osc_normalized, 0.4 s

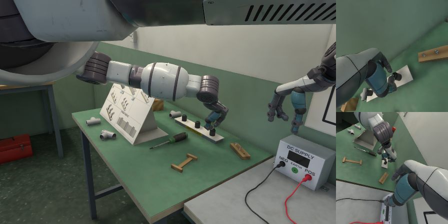R 650 -492 214, -1 0 -100, 64 77 0, 52, tips 21 14 155, 27 106 157, 7 67 138. L 797 -209 57, 10 26 -96, -97 26 -3, 5, tips 24 -40 133, 26 -76 135, 8 -54 93. Base. Camera -121 -499 496, 81 46 -37, 51 -86 4

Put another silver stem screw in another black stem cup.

[0.000, 0.000, 0.000, 0.000, 0.000, 0.000, -0.43, 0.000, -0.080, -0.014, -0.016, 0.068, -0.019, 0.004, -0.024, -0.145, 0.000, 0.000, 0.000, 0.000, 0.000, 0.000, 0.93, 0.000, 0.000, 0.000, 0.000, 0.000, 0.000, 0.000, 0.000, 0.000, 0.000, 0.000, 0.000]
